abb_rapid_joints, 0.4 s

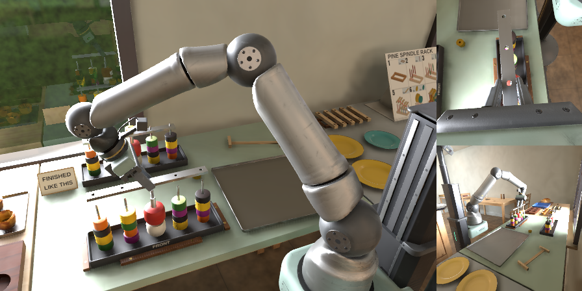R joints 63 37 39 89 -34 92 -16, 382 -330 185, -50 0 -87, -1 100 0, 26. Torso joints 470. Base. Camera 467 358 718, -31 -79 -53, -93 36 1
MoveAbsJ [62.8,36.7,39.4,88.7,-33.9,92.2,-16.4], vmax, fine, tool0;
g_MoveTo 25.9;
Set_torso [470.0];
Set_base [0.0,0.0,0.0];

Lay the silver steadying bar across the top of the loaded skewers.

MoveAbsJ [62.5,36.7,39.4,89.7,-33.7,91.6,-15.6], vmax, fine, tool0;
g_MoveTo 14.8;
